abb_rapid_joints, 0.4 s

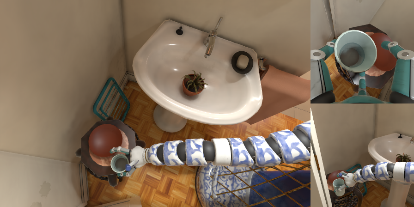R joints 14 8 -21 10 -32 -9 81, 864 134 688, 71 29 -64, 38 -92 0, 106, tips 0 -66 147, 51 30 146, -51 29 146. Torso joints 617. Camera 779 169 1522, 3 -40 -92, -94 -33 11
MoveAbsJ [14.1,8.3,-21.4,10.1,-32.2,-8.8,80.6], vmax, fine, tool0;
g_MoveTo 106.1;
Set_thumb [0.0,-65.7,146.9];
Set_index [50.9,29.6,146.4];
Set_middle [-50.6,29.3,146.4];
Set_torso [617.2];

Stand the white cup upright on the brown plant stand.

g_MoveTo 95.9;
Set_thumb [0.0,-67.8,146.9];
Set_index [43.0,24.9,146.4];
Set_middle [-42.6,24.6,146.4];
